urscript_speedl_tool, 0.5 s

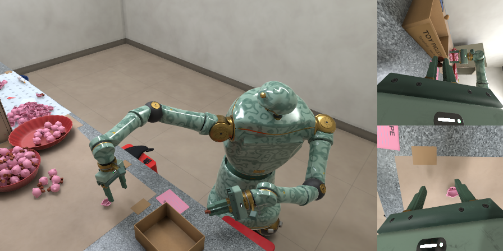R -252 880 771, 18 98 -13, -47 -3 -88, 70. L 109 853 672, -96 24 -17, -29 -88 39, 14. Camera 945, 2 58 81, 100 -3 0

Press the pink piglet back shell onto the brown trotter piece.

speedl(in_tool([-0.078, 0.053, -0.011, 0.03, -0.13, 0.18]), a=5) # right
rq_move(94) # right
speedl(in_tool([0.000, 0.000, 0.000, 0.00, 0.00, 0.00]), a=5) # left
rq_move(255) # left
